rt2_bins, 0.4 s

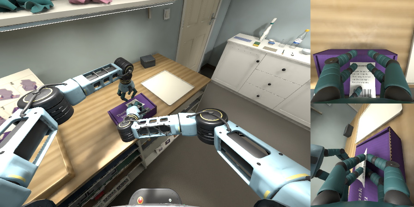R 545 98 114, 91 -6 -41, -38 -49 -79, 0, tips 18 1 129, 19 15 129, -19 8 130, -19 -4 130. L 623 169 115, 12 11 -99, 65 -76 -1, 22, tips 19 19 131, 19 -19 131, -19 -20 131, -19 19 131. Base. Head 0 49. Camera 134 0 609, 66 0 -75, 0 -100 0

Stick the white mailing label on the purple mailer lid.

0 128 129 128 128 128 128 255 128 128 128 128 128 128 128 128 128 128 128 128 128 128 117 128 128 128 204 128 128 128 128 128 128 128 128 128 128 128 128 128 128 128 128 128
